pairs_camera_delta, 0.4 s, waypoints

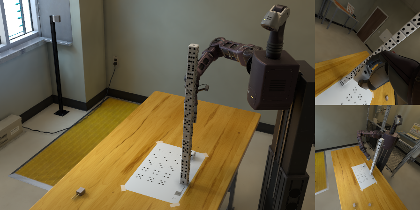R 172 57 1944, -5 98 21, -5 21 -98, 34, tips 13 15 104, 20 61 106, 6 61 105, -8 35 47, -18 34 43. Base. Camera 1261, 2 -88 -47

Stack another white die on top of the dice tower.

position x=+3 y=-87 z=-47 rotation rx=+0.0 ry=+2.7 rz=+1.0 grip=-15 thumb thumb_x=+1 thumb_y=+16 thumb_z=-3 index index_x=-1 index_y=-7 index_z=-1 middle middle_x=+0 middle_y=-8 middle_z=-2 ring ring_x=-1 ring_y=+1 ring_z=-1 little little_x=+0 little_y=+1 little_z=-1 | base forward=+0 left=+0 turn_left=+0.0
